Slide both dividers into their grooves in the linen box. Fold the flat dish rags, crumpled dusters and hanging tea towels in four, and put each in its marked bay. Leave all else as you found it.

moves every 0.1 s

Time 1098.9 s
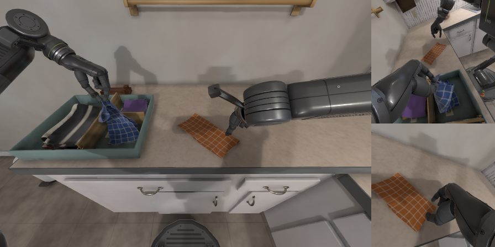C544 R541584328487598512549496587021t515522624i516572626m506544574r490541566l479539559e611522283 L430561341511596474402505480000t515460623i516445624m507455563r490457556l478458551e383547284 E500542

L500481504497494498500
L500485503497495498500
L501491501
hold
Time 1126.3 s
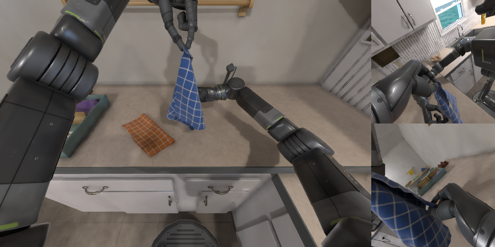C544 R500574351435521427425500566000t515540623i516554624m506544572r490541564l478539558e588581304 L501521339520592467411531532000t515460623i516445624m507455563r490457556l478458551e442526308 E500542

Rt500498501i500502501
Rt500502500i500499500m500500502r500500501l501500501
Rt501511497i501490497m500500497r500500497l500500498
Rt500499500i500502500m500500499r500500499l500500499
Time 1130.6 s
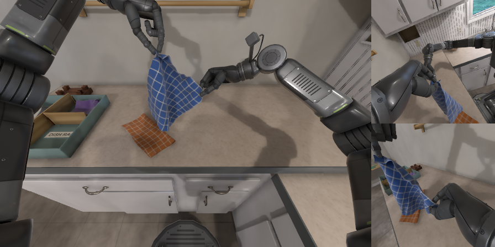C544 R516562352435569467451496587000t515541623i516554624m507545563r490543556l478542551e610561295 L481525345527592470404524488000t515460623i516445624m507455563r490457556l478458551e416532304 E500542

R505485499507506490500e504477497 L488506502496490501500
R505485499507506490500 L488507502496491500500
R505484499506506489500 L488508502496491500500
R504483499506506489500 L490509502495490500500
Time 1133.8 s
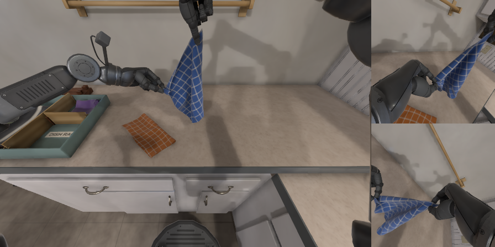C544 R508521354531592522495478597000t515541623i516554624m507545563r490543556l478542551e568504293 L480560354581556484480502402000t514460623i516445624m507455563r490457556l478458551e382551283 E500542

R488491499503503492500 L510506498497491494500
R490492499502503494500 L509505498498492495500
R493494498502502495500 L508504498499494496500e499495498
R497496498
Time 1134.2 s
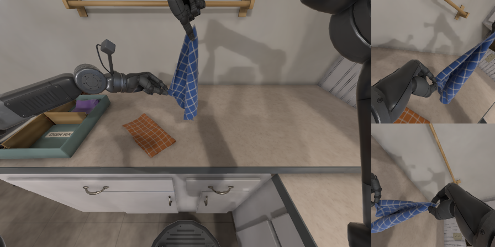C544 R505518354540589523496476597000t515541623i516554624m507545563r490543556l478542551e559502292 L483562354586550491490500401000t514460623i516445624m507455563r490457556l478458551e381551282 E500542

hold
hold
R501499499
hold
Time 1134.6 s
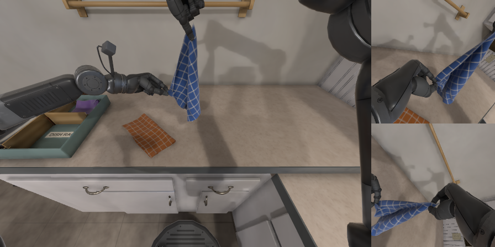C544 R504518354540589524496476597000t515541623i516554624m507545563r490543556l478542551e558502292 L483562354586550491490500401000t514460623i516445624m507455563r490457556l478458551e381550282 E500542

hold
hold
R503499498 L503499499
hold
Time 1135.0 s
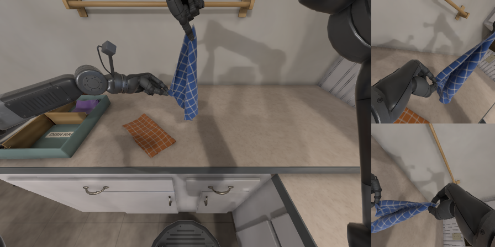C544 R505518354540589524496476597000t515541623i516554624m507545563r490543556l478542551e559502292 L483562354586550491490500401000t514460623i516445624m507455563r490457556l478458551e381550282 E500542

hold
hold
R501498499
hold
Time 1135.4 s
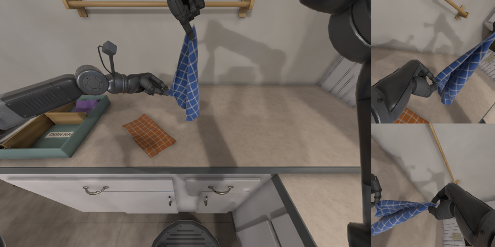C544 R505518354540589524496476597000t515541623i516554624m507545563r490543556l478542551e559502292 L483562354586550491490500401000t514460623i516445624m507455563r490457556l478458551e381550282 E500542

hold
L502499498
hold
hold
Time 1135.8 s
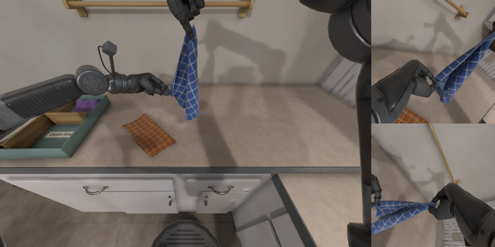C544 R505518354540589524496476597000t515541623i516554624m507545563r490543556l478542551e559502292 L483562354586550491490500401000t514460623i516445624m507455563r490457556l478458551e381550282 E500542

hold
hold
hold
hold
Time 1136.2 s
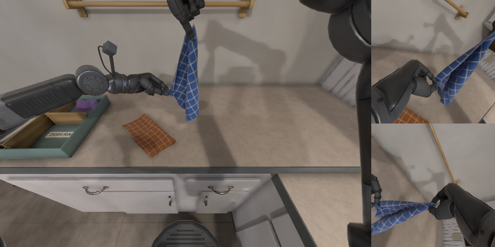C544 R505518354540589524496476597000t515541623i516554624m507545563r490543556l478542551e559502292 L483562354586550491490500401000t514460623i516445624m507455563r490457556l478458551e381550282 E500542

hold
hold
L500499499500500499500t503489496i502510496r500500501
Lt502496499i501504499m500500502r500501502l501501503
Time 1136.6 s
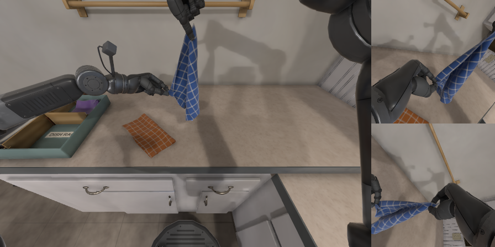C544 R505518354540589524496476597000t515541623i516554624m507545563r490543556l478542551e559502292 L483562354586550491490500401000t514460623i517445624m507455563r490457556l478458551e381550282 E500542

L499500499499500499500t501505501i499496501m500501508r500502505l501503505
L500500498499500499500t500509502i498493502m500501510r500502508l501502507
L498500499499500498500t501512501i498490501
L496500499500500497500t500509501m500501504l500500504
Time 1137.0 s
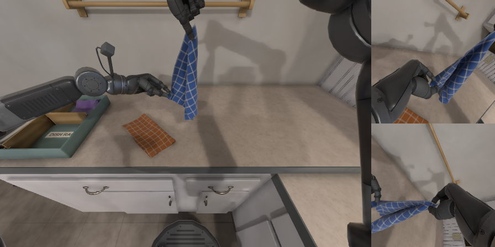C544 R505518354540589524496476597000t515541623i516554624m507545563r490543556l478542551e559502292 L482563354587548491490499401007t515469624i515437625m507456573r490460564l479461558e380551282 E500542

L491501500500501497500t500504500m499500502r500500502
L487501499500502496500t500503500i500496500r500500502
L484502500499503495500t500504500i500496500
L482502500499504494500i500496500
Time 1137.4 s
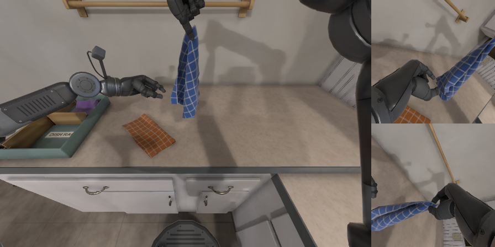C544 R505518354540589524496476597000t515541623i516554624m507545563r490543556l478542551e559502292 L478563354589543488487500401013t515473624i515433625m506456574r490460566l479461559e378555279 E500542

L483502500500504495500t500504500i500496500
L486501500500503495500
L491500500500502497500
L496499499
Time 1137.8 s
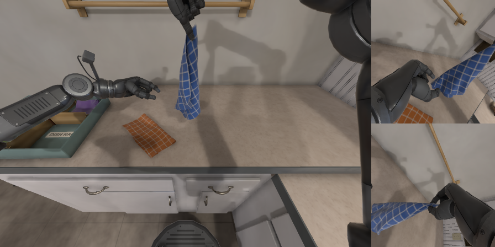C544 R505518354540589524496476597000t515541623i516554624m507545563r490543556l478542551e559502292 L472564355591538485483500401018t515476624i515430625m506456574r490460566l479461559e377561277 E500542

hold
hold
hold
hold
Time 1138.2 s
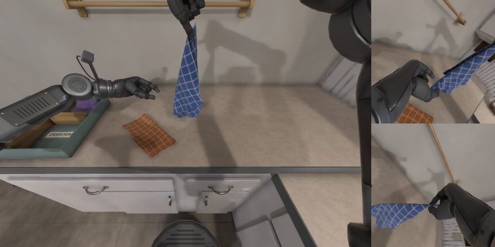C544 R505518354540589524496476597000t515541623i516554624m507545563r490543556l478542551e559502292 L471564354591537484483500401019t515477624i515430625m506456574r490460566l479461559e377561276 E500542

L501499499
hold
hold
hold
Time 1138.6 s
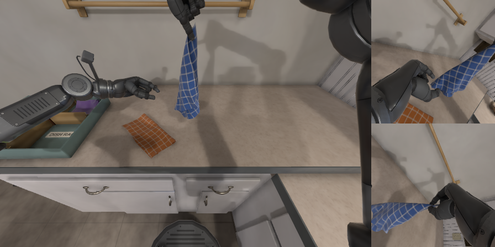C544 R505518354540589524496476597000t515541623i516554624m507545563r490543556l478542551e559502292 L471564354591537484483500401019t515477624i515430625m506456574r490460566l479461559e377561276 E500542

hold
hold
hold
hold
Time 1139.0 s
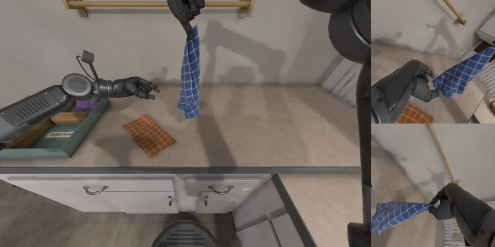C544 R505518354540589524496476597000t515541623i516554624m507545563r490543556l478542551e559502292 L471564354591537484483500401019t515477624i515430625m506456574r490460566l479461559e377561276 E500542

hold
hold
hold
hold
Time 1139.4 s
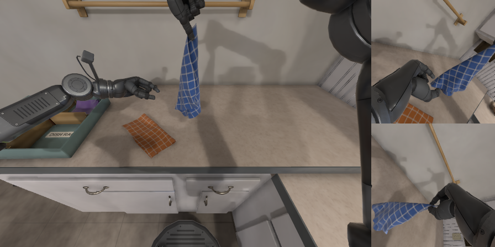C544 R505518354540589524496476597000t515541623i516554624m507545563r490543556l478542551e559502292 L471564354591537484483500401019t515477624i515430625m506456574r490460566l479461559e377561276 E500542

hold
hold
hold
hold
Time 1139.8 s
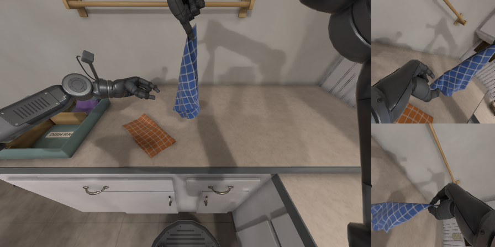C544 R505518354540589524496476597000t515541623i516554624m507545563r490543556l478542551e559502292 L471564354591537484483500401019t515477624i515430625m506456574r490460566l479461559e377561276 E500542

hold
hold
hold
hold
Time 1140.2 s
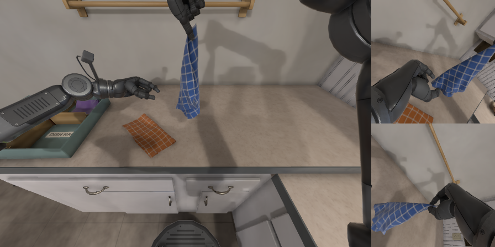C544 R505518354540589524496476597000t515541623i516554624m507545563r490543556l478542551e559502292 L471564354591537484483500401019t515477624i515430625m506456574r490460566l479461559e377561276 E500542

hold
hold
hold
hold
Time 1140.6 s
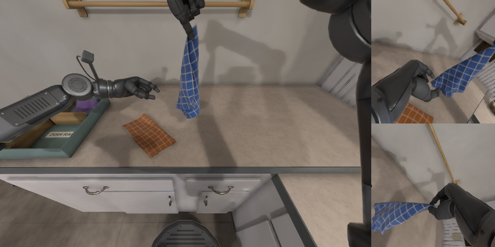C544 R505518354540589524496476597000t515541623i516554624m507545563r490543556l478542551e559502292 L471564354591537484483500401019t515477624i515430625m506456574r490460566l479461559e377561276 E500542

hold
hold
hold
hold
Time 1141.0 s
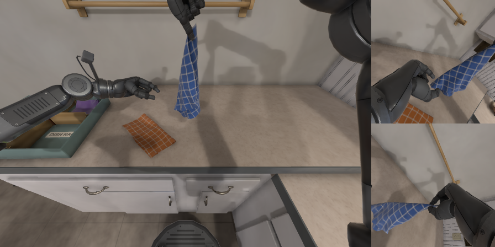C544 R505518354540589524496476597000t515541623i516554624m507545563r490543556l478542551e559502292 L471564354591537484483500401019t515477624i515430625m506456574r490460566l479461559e377561276 E500542

hold
hold
hold
hold
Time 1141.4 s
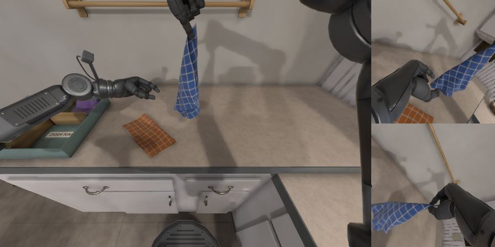C544 R505518354540589524496476597000t515541623i516554624m507545563r490543556l478542551e559502292 L471564354591537484483500401019t515477624i515430625m506456574r490460566l479461559e377561276 E500542

hold
hold
hold
hold
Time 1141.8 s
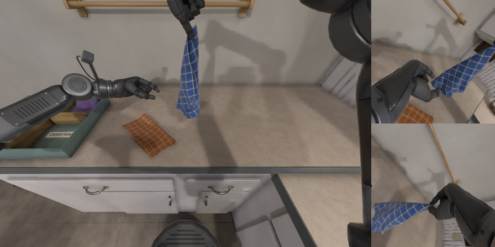C544 R505518354540589524496476597000t515541623i516554624m507545563r490543556l478542551e559502292 L471564354591537484483500401019t515477624i515430625m506456574r490460566l479461559e377561276 E500542

hold
hold
R503499500499500498500 L502499499
R505499501498500495500 L504499500
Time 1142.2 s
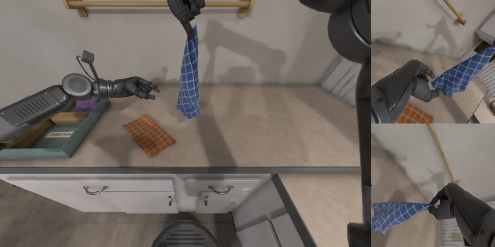C544 R505518354541588523496477597000t515541623i516554624m507545563r490543556l478542551e559502292 L471564355591537484483500401019t515477624i515430625m506456574r490460566l479461559e377561277 E500542

R507500502498500492500 L505500501500499500500
R508500503497499491500 L506500501
R509500504497499489500 L506500501500499500500
R510500505496498488500 L507499501500499500500
